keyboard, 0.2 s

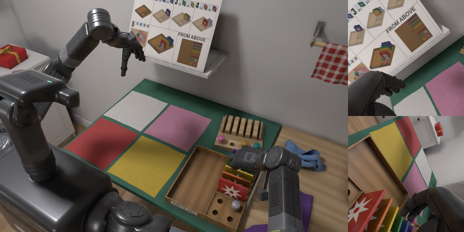R 223 773 576, 22 90 37, -86 0 50, 45, tips 15 17 125, 23 77 126, 6 77 125, -10 40 66, -22 39 59. L -167 533 875, 0 100 0, -51 0 -86, 96, tips 15 12 123, 21 -106 124, 4 -106 125, -13 -107 122, -28 -104 102. Base. Camera 956, -2 67 74, 100 3 0

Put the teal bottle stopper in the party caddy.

R> d12 f1 w25 e8
